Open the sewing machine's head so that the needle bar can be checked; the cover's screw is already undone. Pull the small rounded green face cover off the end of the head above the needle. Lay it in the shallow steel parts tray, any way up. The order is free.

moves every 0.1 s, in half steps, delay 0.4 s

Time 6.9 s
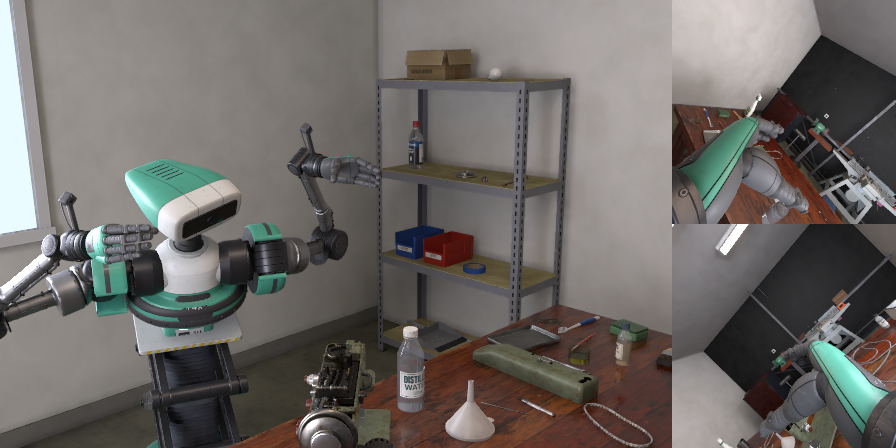C514 R405588598599495515513476404096t515488623i521606624m504606625r487607622l472604602e292650638 L512580698522521405403509479096t515512623i521394624m504394625r487393622l472396602e493645781

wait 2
Ri501500500r500489501l500498501
Ri502500500m501500500r500458494l502476507
Ri502500500m502500500r502437467l506446496
Rm502500500r503450448l507439468
Rr502478457l505462455
Rl501489465
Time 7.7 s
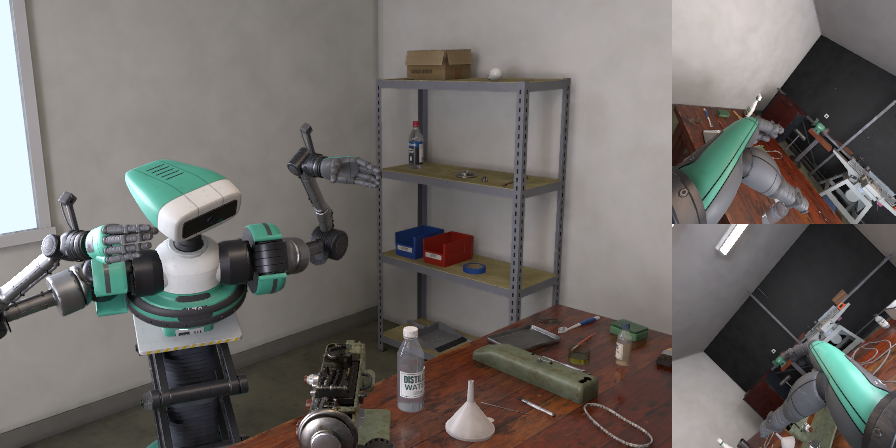C514 R405588598599495515513476404096t515488623i522605624m504606625r487599622l472602603e292650638 L512580698522521405403509479096t515512623i521394624m504394625r487393622l472396602e493645781

Rl500500486
Rr500500498l500502495
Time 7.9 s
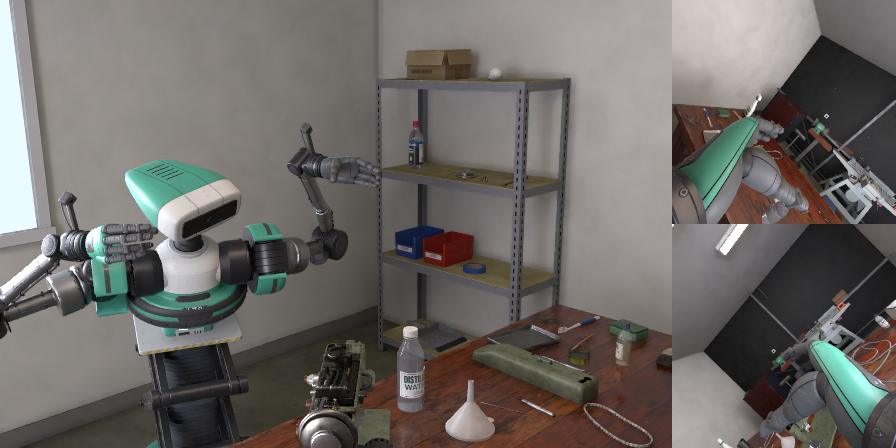C514 R405588598599495515513476404096t515488623i523605624m505606625r488549602l476562605e292650638 L512580698522521405403509479096t515512623i521394624m504394625r487393622l472396602e493645781

Rr500500498l500501497
Rr500500498 Li501500500r500511501l500502501
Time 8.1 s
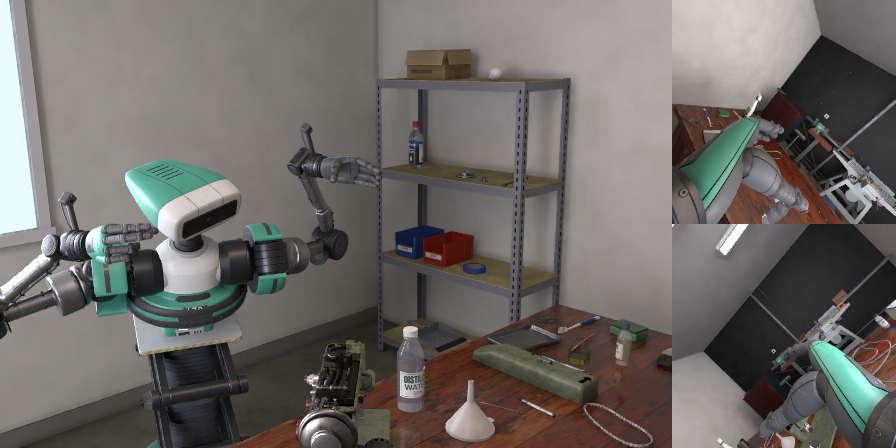C514 R405588598599495515513476404096t515488623i523606624m506606625r490540572l479537570e292650638 L512580698522521405403509479096t515512623i521394624m504394625r487393622l472396602e493645781

Rr500500498l501500499 Li502500500m501500500r500542494l502524507
Li502500500m502500500r502563467l506554496
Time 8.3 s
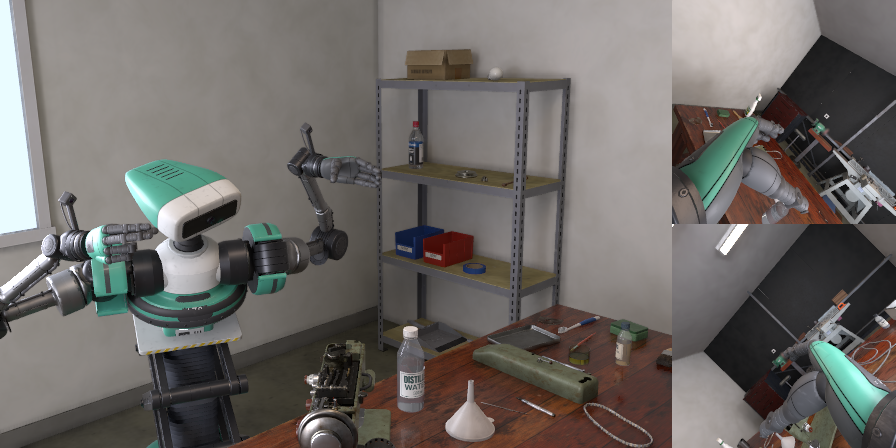C514 R405588598599495515513476404096t515488623i523606624m506606625r490539570l478538562e292650638 L512580698522521405403509479096t515512623i521394624m504394625r487393622l472396602e493645781

Lr503550448l507561468
Rr500501499 Ll505538455
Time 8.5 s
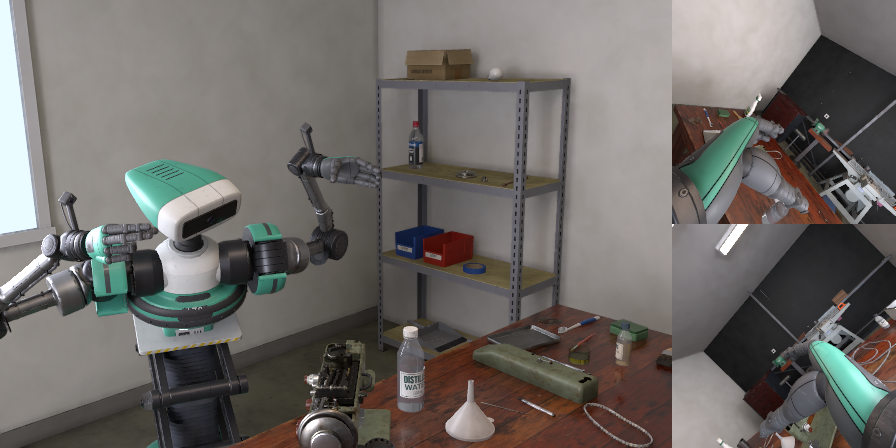C514 R405588598599495515513476404096t515488623i523606624m506606625r490539568l478539560e292650638 L512580698522521405403509479096t515512623i521394624m504394625r487396622l472396603e493645781

Ll501511465
Ll500500486
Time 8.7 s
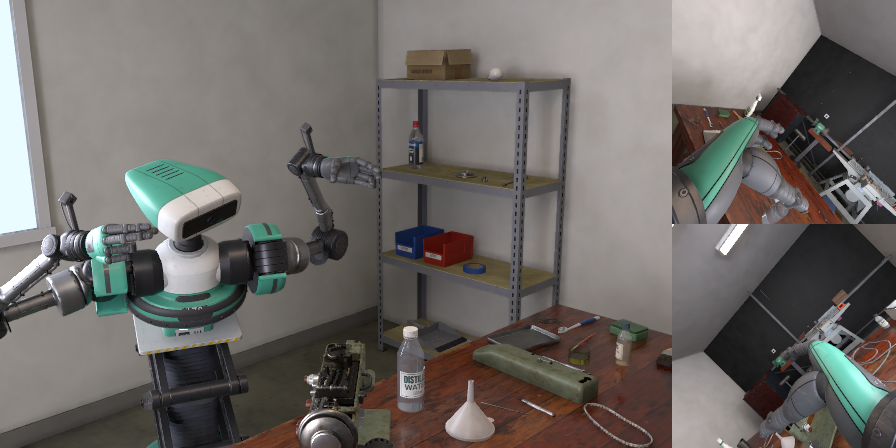C514 R405588598599495515513476404096t515488623i523606624m506606625r490540567l479539560e292650638 L512580698522521405403509479096t515512623i523395624m505394625r488438613l474424609e493645781

Ri500498501 Li500502501r500499495l500498494
R500498498502500498500t500506501i500491501m500494500 L499498496t500494501i500509501m500506500
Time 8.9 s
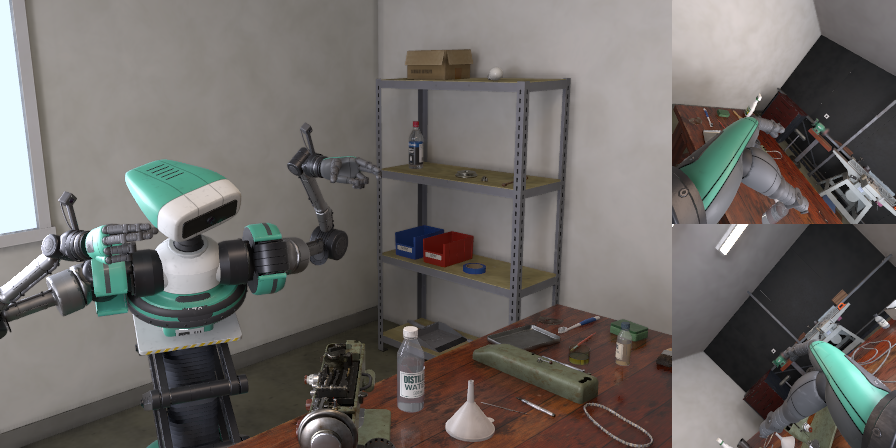C514 R405588598599495515513476404096t515488623i523606624m506606625r490540567l479539560e292650638 L512580698522521405403509479096t515512623i523394624m506394625r490460575l479463576e493645781

R501498494508498497500t500511501i500486501m500488500 L497496492500502500500t500489501i500514501m500512500
R500498486517496492500t500512501i501488500m500488500 L493490479500504500500t500488501i501512500m500512500r500500499
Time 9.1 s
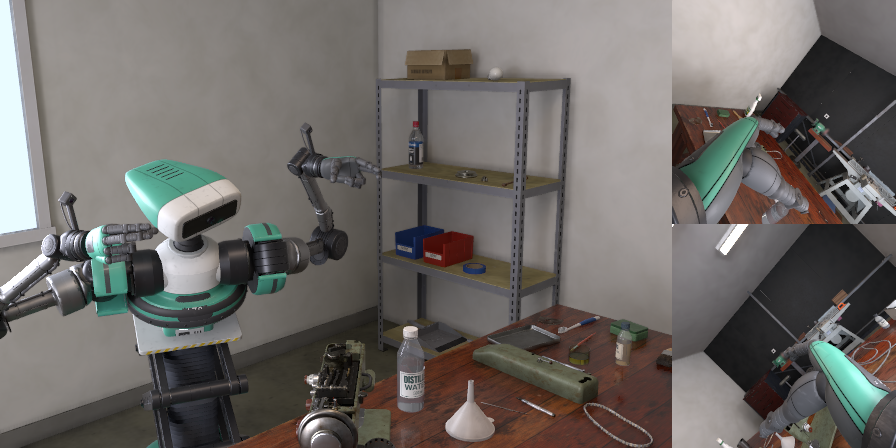C514 R405588598599495515513476404096t515488623i523606624m506606625r490540566l479539560e292650638 L512580698522521405403509479096t515512623i523394624m506394625r490461570l478462563e493645781

R502496476528494488500t500513500i501490500m500488500 L491484464500506502500t500487500i501510500m500512500
R505494468539492483500t500512500i500489500m500488500 L487482448500510502500t500488500i500511500m500512500
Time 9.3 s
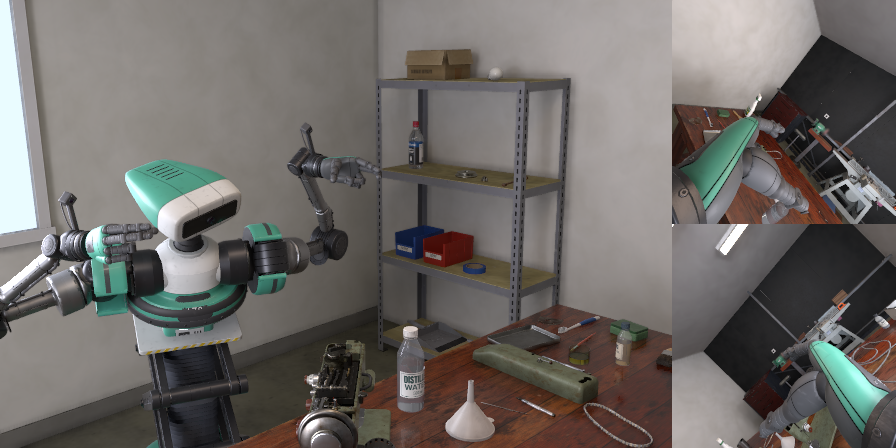C514 R405587598599494515513477404096t515489623i523602625m506605625r490540566l479539560e292650638 L512580698522521405403509479096t515511623i523398625m506395625r490460567l478461560e493645781

R507496463545490480500t500513500i500489500m500488500 L484480433500512500500t500487500i500511500m500512500
R511498463549490481500t500513500i500489500m500488500 L483480425498512500500t500487500i500511500m501512500
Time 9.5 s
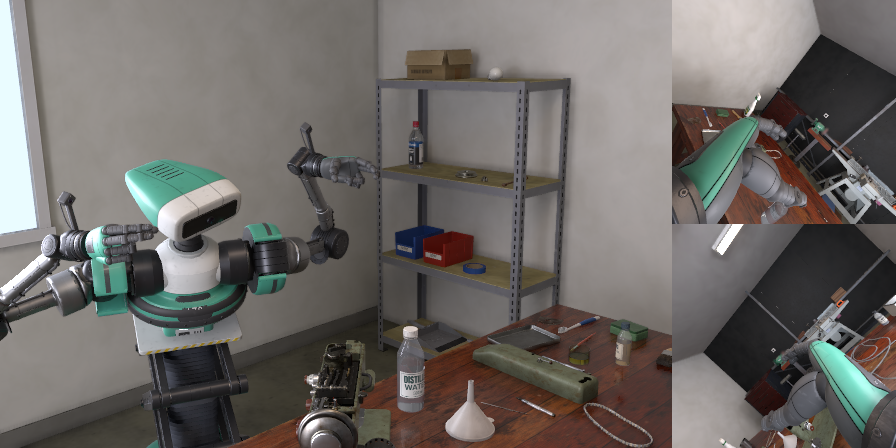C514 R405587597598491516514482403081t515498624i523592626m506596625r490540566l479539560e293651637 L512579696521521405402509480081t515502624i523408626m506405625r490460566l479461560e494643780

R515498464549488481500t500511500i500488500m500488500 L482484418498512502500t500489500i500505500m501512500
R519500464549488483500t500510500i500487500m500488500 L482488416498514502500t500492500i500506500m500505500
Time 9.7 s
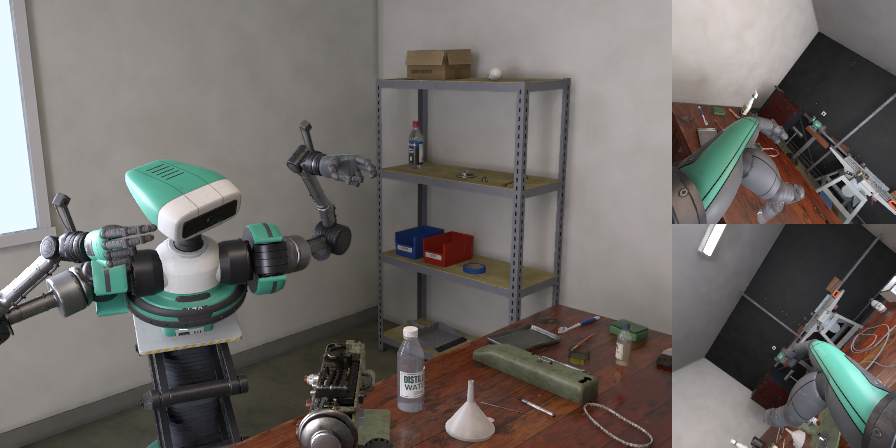C514 R405586593597483517516495401066t515506624i524586626m506588625r490540566l479539560e296653634 L510577690518522404402508484066t515494624i524414626m506412625r490460566l479461560e497638779

R523502465551488483500t500509500i500487500m500488500 L484492415498514502500t500498500m500504500
R527504468553488485500t500510500i500494500m500489500 L486498415498514502500t500502500i500501500m500501500
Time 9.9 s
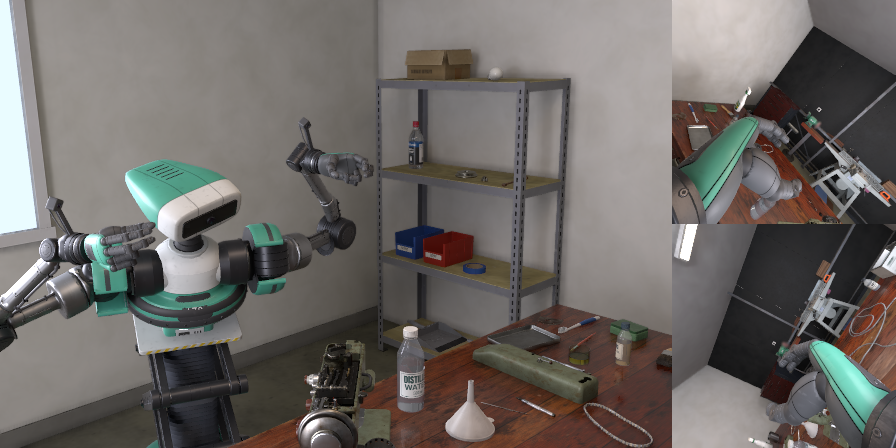C514 R406586589595473517521512403051t515514624i524579626m506581625r490540566l479539560e299654631 L508575682514522403401508488051t515486624i524421626m506419625r490460566l479461560e501632775

R531506470552488487500t500510500i500495500m500495500 L486504415498512502500t500493499i499504499m500506499r500500499l500500499
R536508475550488487500t500504500m500496500 L488510415498512502500t500498500i500501500m500501500r499500500
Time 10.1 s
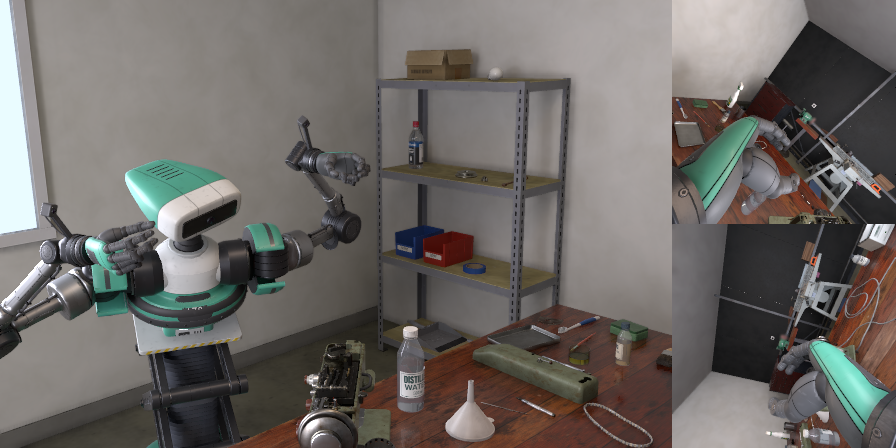C514 R408585585592464516527528408037t515520624i524570626m506573625r490540566l479539560e303656628 L506574673509521403401507492041t515481624i524424626m507426625r490460566l479461560e505627771

R540510478552488487500t500501500m500499500 L488516415498514502500t500494499i500504499m500503499r500500499
R545512480552486491500t500506498i499496498m500495498r500500499l500500499 L490520416498514502500t500502500i500499500m500498500r500500501l501500500
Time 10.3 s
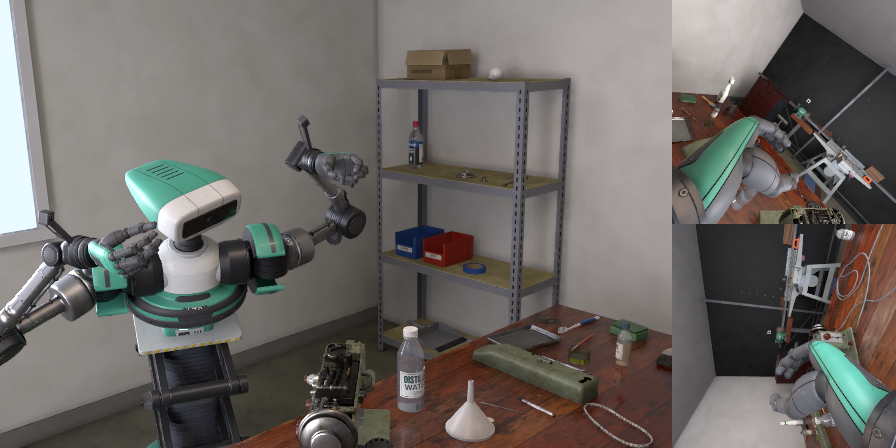C514 R411585582589456512533544416024t515526624i524564626m506565626r490540566l479539560e308657625 L504574663504521402400506497039t515481624i524427626m507427625r490460566l479461560e507622766

R547512483552486493500t500502500i500500499m500499500 L494526418500512500500i500499500
R550514487553488496500i500501500 L494534420500512500500
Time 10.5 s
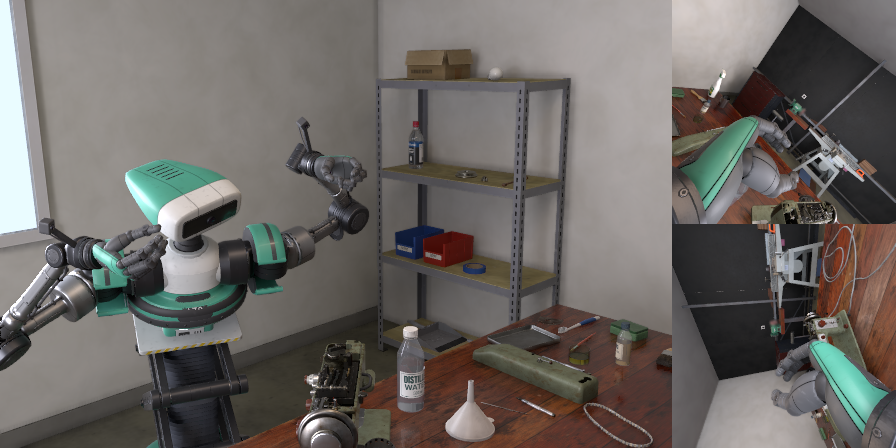C514 R415586579586450507539557428017t515531625i524562626m506563626r490540566l479539560e312657622 L503575654500521402400506501033t515477624i523429625m506429625r490460566l478461559e509617763

R554516490553488498500 L495540422498512502500
R559518497553488498500l500500501 L497544427498512502500
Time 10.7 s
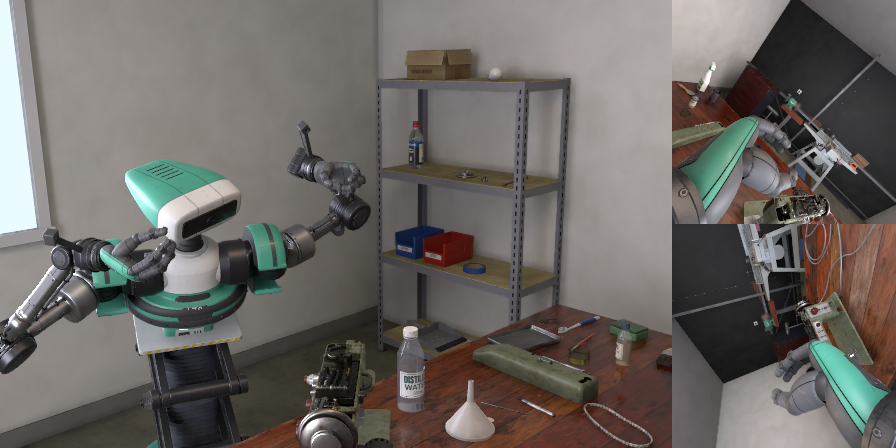C514 R419587576584446501545568442015t515531624i524560625m506561625r490540566l479539560e317657619 L501577645494520402400505507032t515476624i524430625m506429625r490460566l479461559e510613760

R563520501555490500500 L498550431498512502500
R562520505554490504500 L499556435498514502500
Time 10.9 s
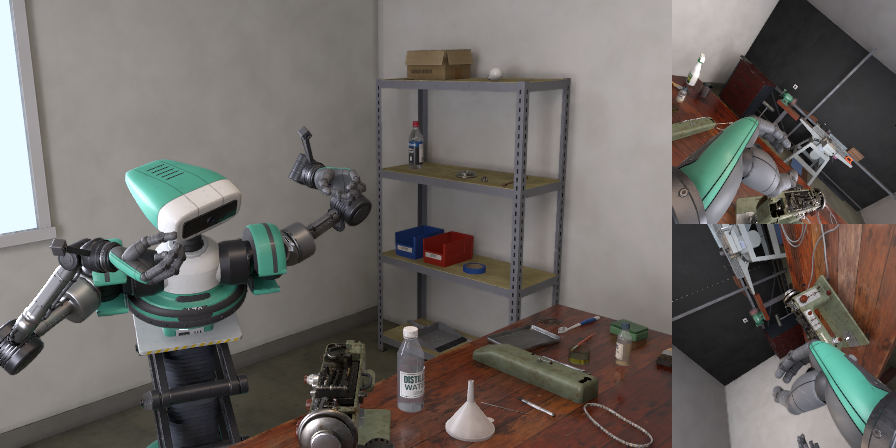C514 R425589574583445494548577459013t515533624i524561625m506561625r490540566l479539559e322656617 L501581636490520403401505511035t515478624i523428625m506428625r490460566l479461559e510609756

R563520509554490506500 L501562439500514500500
R567522514553492508500 L502568444500512500500e528520460
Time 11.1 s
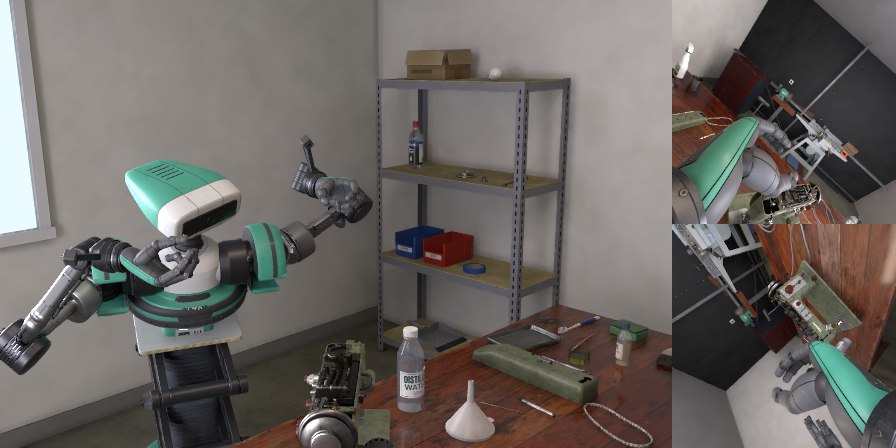C514 R431591573583446487551583478014t515532624i524561625m506561625r490540566l479539559e327655615 L500586628486520403401504515036t515478624i524428625m506428625r490460567l479461559e511607752

R568524518553494512500 L501572450500512502500e537542457
R567528524553496514500 L502578458500514502500e538562461
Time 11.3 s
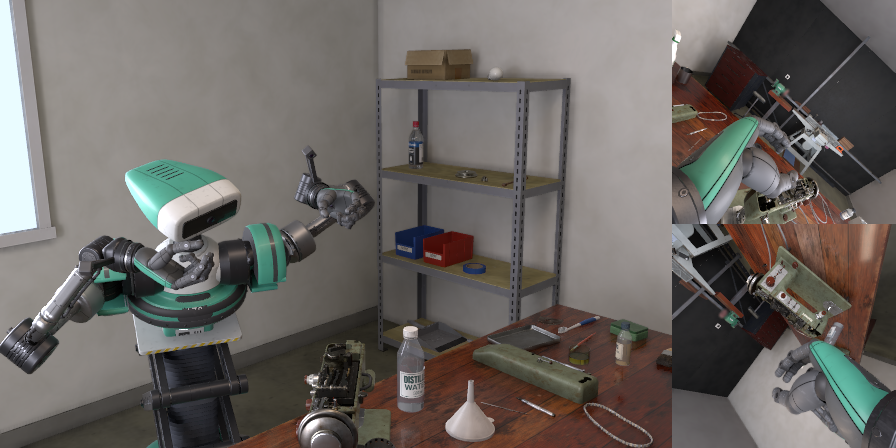C514 R438593573584450480550586497014t515532624i524561625m506561625r490540566l479539560e333653613 L500592621481519404402503520036t515478624i524428625m506428625r490460567l479461559e513606748

R565528528552496516500 L503580466498514502500
R562528531552498518500 L502582474498512502500
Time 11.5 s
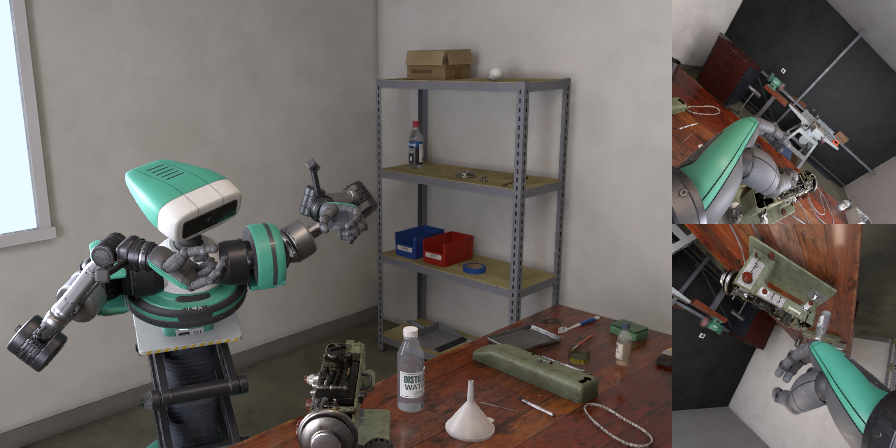C514 R445596574586457473548586516014t515532624i524561625m506561625r490540566l479539560e338651611 L499599615476519405403503525036t515478624i524428625m506428625r490460567l479461559e516608744

R562528535549502521500 L501584482498514502500
R559530541549504523500 L501586490500514502500
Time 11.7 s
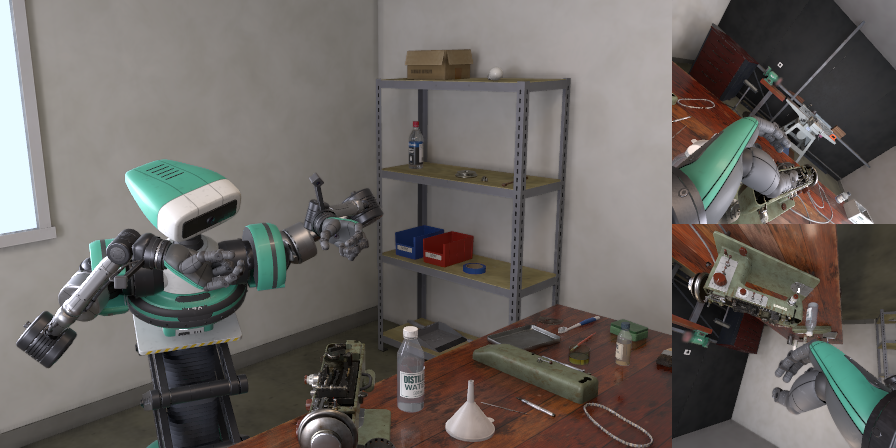C514 R453599576589468467543584534014t515532624i524561625m506561626r490540566l479539560e344648610 L499608610471519406405502530036t515478624i524428625m506428625r490460567l479461559e520614740

R556530543549506525500 L500588498500514502500
R550530544546510529500 L495586505500514502500e497664504
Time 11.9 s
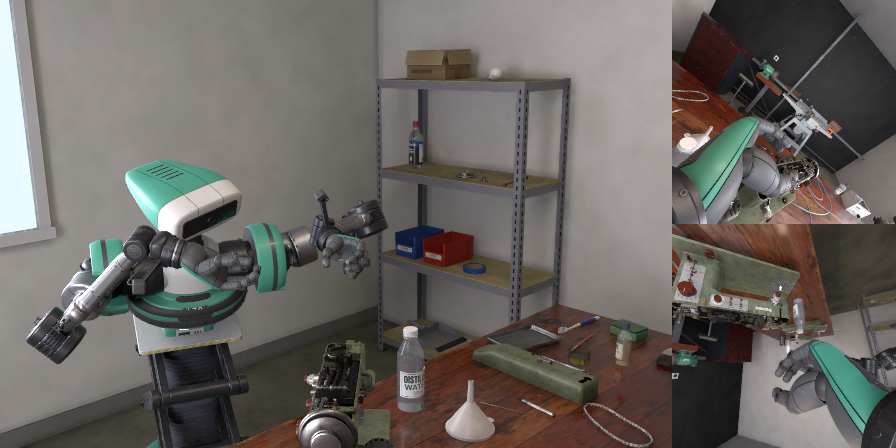C514 R460603579591481463537578550014t515532624i524561625m506561626r490540566l479539560e350645610 L499617607467518407406502534036t515478624i524428625m506428625r490460567l479461559e522620738

R546530545544514531500 L492582513500516502500
R540530546542516530500 L493570519500514500500
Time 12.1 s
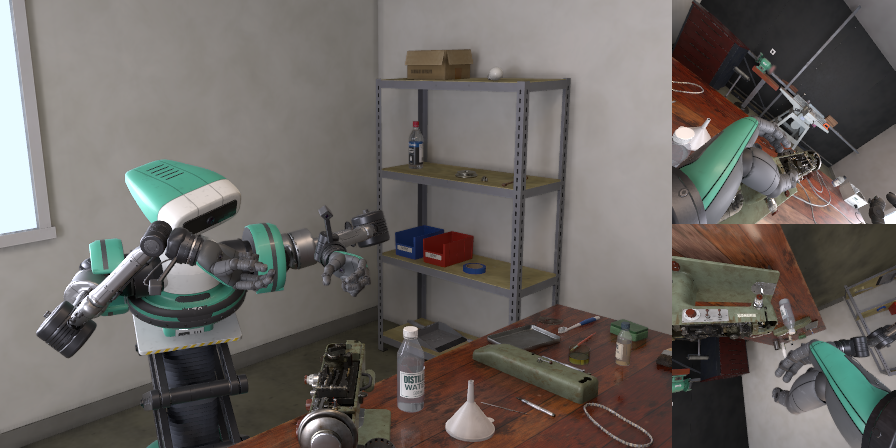C514 R466607583591496460531571564014t515532624i524561625m506561626r490540566l479539560e356642610 L499626606461517409408501539036t515478624i524428625m506428625r490460567l479461559e524629737

R533530547540520532500 L491556521500510500500
R530526547536524534500 L493538517500508502500
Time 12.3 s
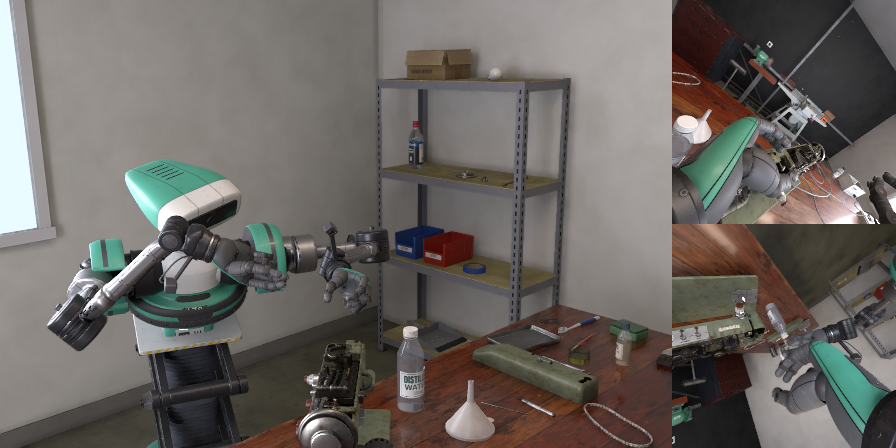C514 R472611588590513458526562574014t515532624i524561625m506561626r490540566l479539560e362638610 L498636606456517412410501544036t515478624i524428625m506428625r490460567l479461559e524646737

R526524544533526535500 L496524514
R520522539530526533500 L497510508500502500500
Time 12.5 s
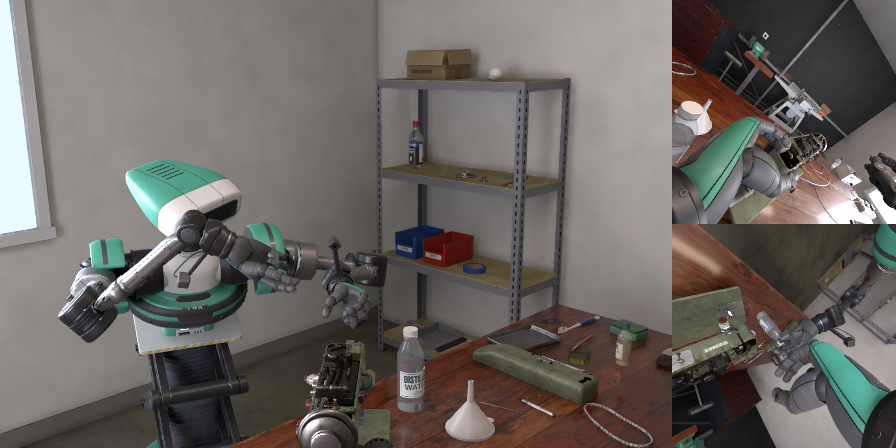C514 R476615593584530456524552582014t515532624i524561625m506561626r490540566l479539560e367634612 L497644608451516414413500549036t515478624i524428625m506428625r490460567l479461559e521658740

R513516534522526528500
R508510525515522520500e518470517
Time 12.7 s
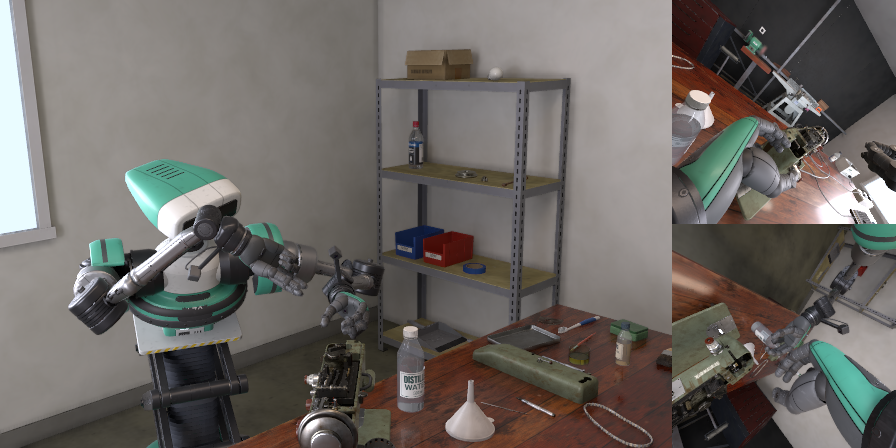C514 R479619598576547454525544586014t515532624i524561625m506561626r490540566l479539560e373630614 L496648610449516416415500552036t515478624i524428625m506428625r490460567l479461559e518663743

R504506515510514512500e509474509
R501502508505508505500 L500500500
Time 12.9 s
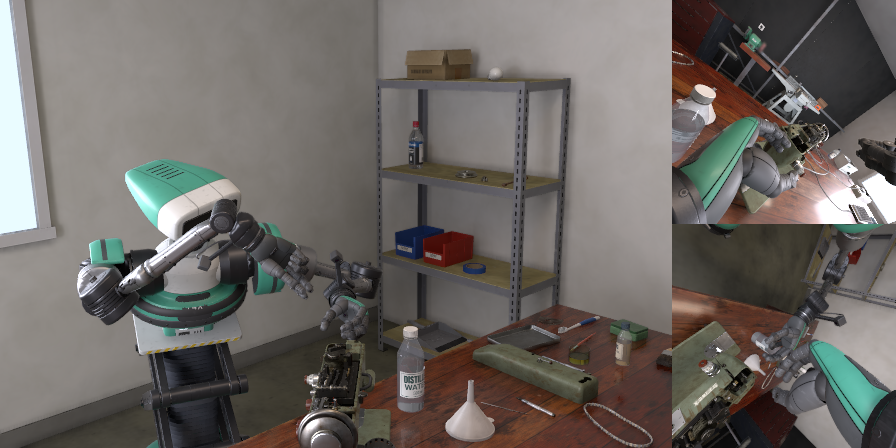C514 R481622602564561453529537588014t515532624i524561625m506561626r490540566l479539560e378626616 L496649611448516416415500553036t515478624i524428625m506428625r490460567l479461559e517664744

L500500500
hold
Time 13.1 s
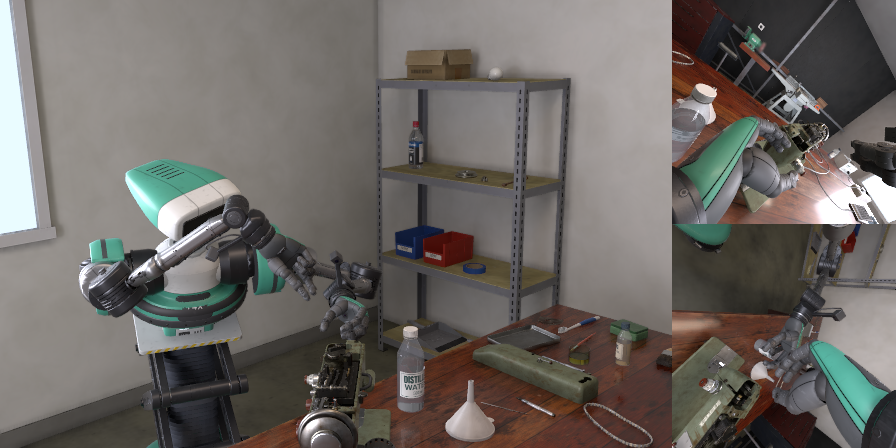C514 R482624605555569452533534588014t515532624i524561625m506561626r490540566l479539560e381623618 L496649611448516416415500553036t515478624i524428625m506428625r490460567l479461559e517664744

hold
hold
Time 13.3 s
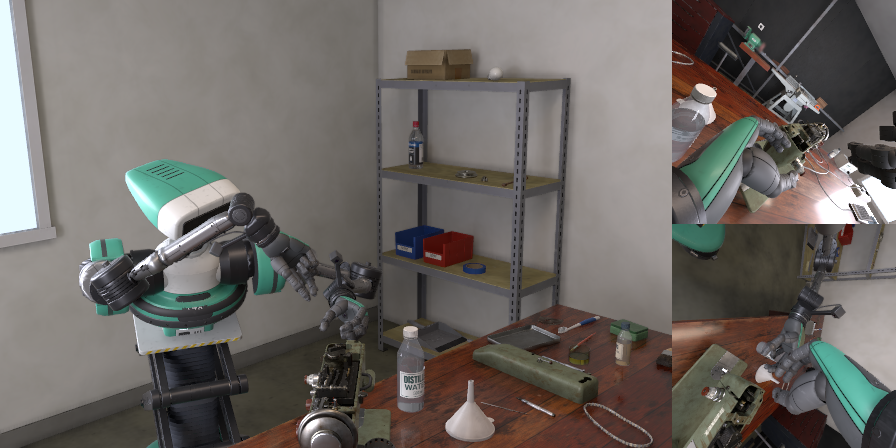C514 R482625606551571452536533587014t515532624i524561625m506561626r490540566l479539560e381621619 L496649611448516416415500553036t515478624i524428625m506428625r490460567l479461559e517664744

R500500500
R505504497 L498504500
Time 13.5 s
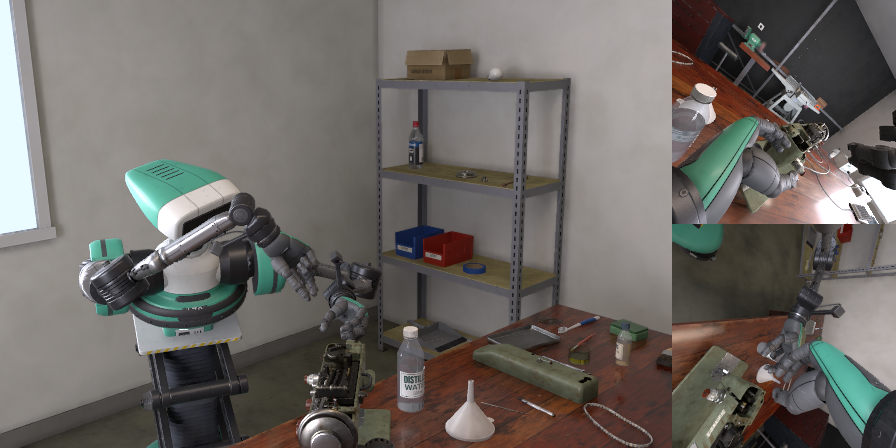C514 R482625606551571452536533587014t515532624i524561625m506561626r490540566l479539560e381621619 L496650611448516416415500553036t515478624i524428625m506428625r490460567l479461559e517664744

R511512494e506494503 L498510498
R520524487e507492505 L499522494
R528534478e513492508 L499534492
R537546471e524494514 L499546490
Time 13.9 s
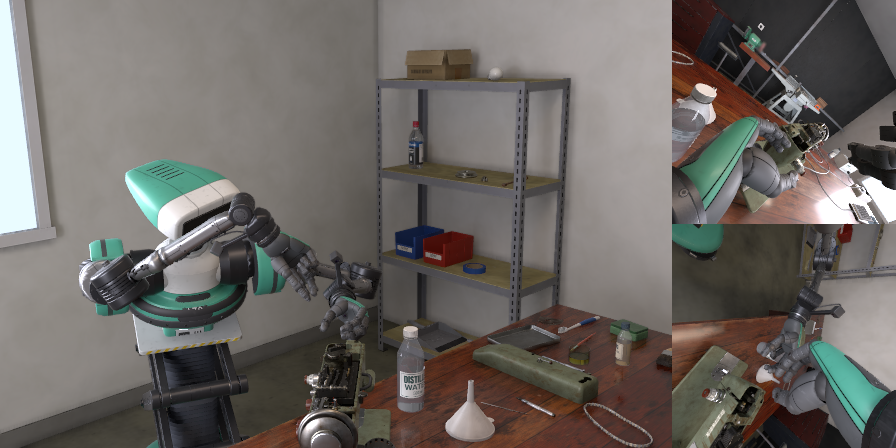C514 R482625606551571452536533587014t515532624i524561625m506561626r490540566l479539560e381621619 L496650611448516416415500553036t515478624i524428625m506428625r490460567l479461559e517664744

R543552470500498500500e538496520 L500552488
R540548474e535498523 L498546486
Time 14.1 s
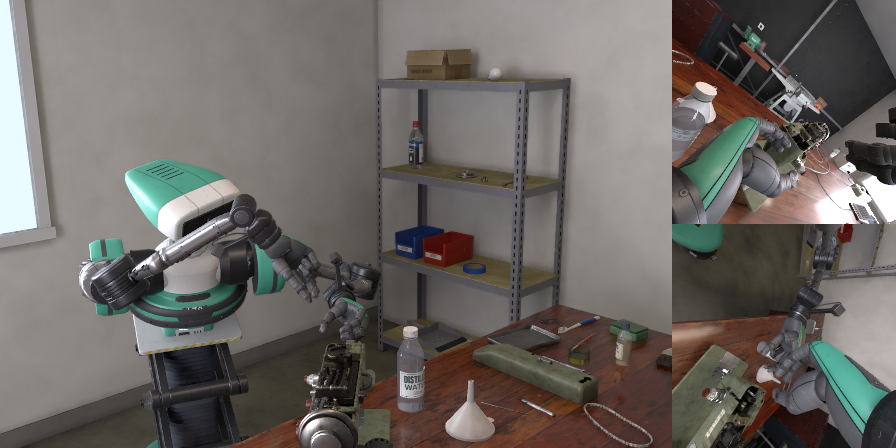C514 R484627605551571452536533587014t515532624i524561625m506561626r490540566l479539560e382620619 L496651611448516416415500553036t515478624i524428625m506428625r490460567l479461559e517666744

R533542479e533502521 L498538484
R522526487e524500516 L496520485
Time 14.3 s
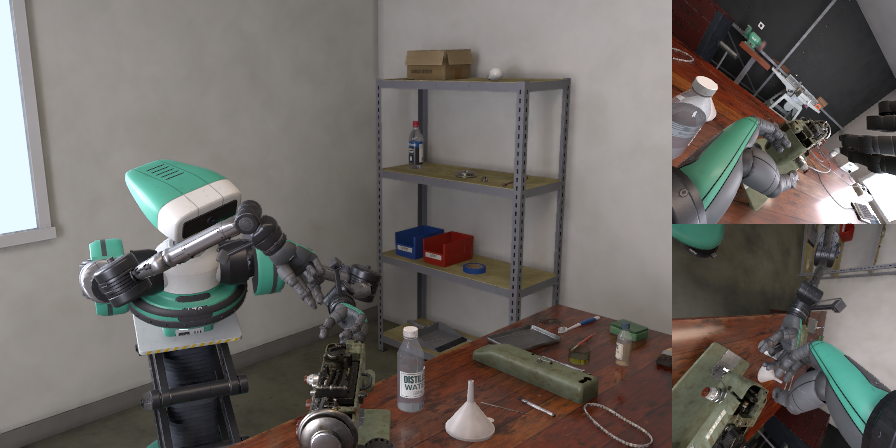C514 R487631602551571452536533587014t515532624i524561625m506561626r490540566l479539560e384620621 L495655610448516416415500553036t515478624i524428625m506428625r490460567l479461559e516668744

R511520494e513504508 L499512490
R505506497
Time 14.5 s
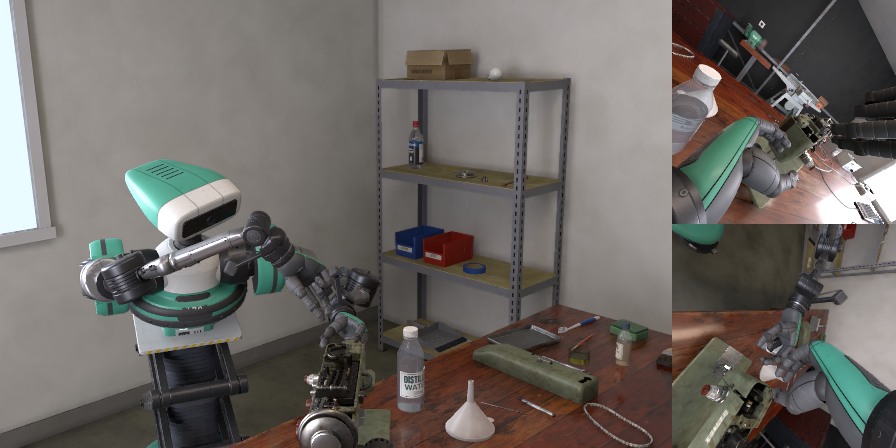C514 R492637599551572453535533588014t515532624i524561625m506561626r490540566l479539560e389620624 L495661608448516416415500553036t515478624i524428625m506428625r490460567l479461559e514672742

L498500500
R500500502
